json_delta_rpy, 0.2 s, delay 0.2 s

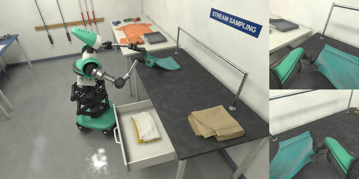R 733 -103 908, 47 56 -68, 76 -65 -2, 0, tips 15 38 125, 21 50 126, 3 45 125, -13 47 122, -27 49 109. L 732 141 907, 50 -53 -68, -72 -69 1, 0, tips 15 -37 126, 22 -52 126, 3 -49 127, -12 -46 122, -28 -49 109. Base. Camera 210 -1626 1830, 15 77 -62, 97 -24 -7

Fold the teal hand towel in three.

{"right": {"position": {"x": -11.9, "y": -2.1, "z": -13.2}, "rotation": {"roll": -0.3, "pitch": 7.5, "yaw": -0.3}}, "left": {"position": {"x": -10.8, "y": -0.4, "z": -13.4}, "rotation": {"roll": 0.2, "pitch": 7.2, "yaw": 0.4}}}
